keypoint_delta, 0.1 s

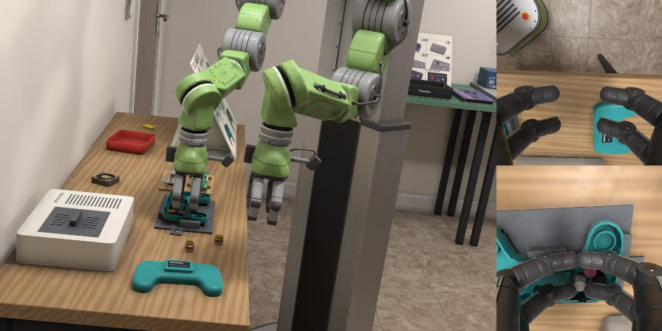R -77 552 1396, -2 100 0, -1 0 -100, 0, tips 18 -8 130, 18 5 130, -18 12 131, -18 -11 132. L 74 475 1197, -7 100 0, 2 1 -100, 38, tips 18 27 131, 18 -27 130, -18 -27 130, -18 27 130. Base. Camera 1380, 3 30 95, 99 -11 0

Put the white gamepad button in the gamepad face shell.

R500500500500500500500500500t500498500i500502500m500497498r500502499 L500500500500500496500500505t500500500i500500500m500500500r500500500 B500500500
